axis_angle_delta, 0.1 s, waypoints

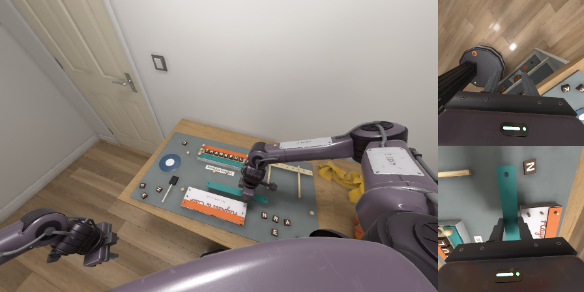R 373 -215 882, 0 0 -100, -86 51 0, 30. L 293 335 910, -1 1 -100, 99 10 -1, 47. Base. Head -14 50. Camera 129 -19 1578, 62 -16 -77, -25 -97 0

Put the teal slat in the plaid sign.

right position: 0.6 9.8 -0.2; rotation: -0.18 0.52 0.83 0.3; gripper: 0.0
left position: 0.0 0.0 0.0; rotation: -0.36 -0.33 0.87 0.7
base: 0.0 0.0 0.1
head: 0.6 0.0
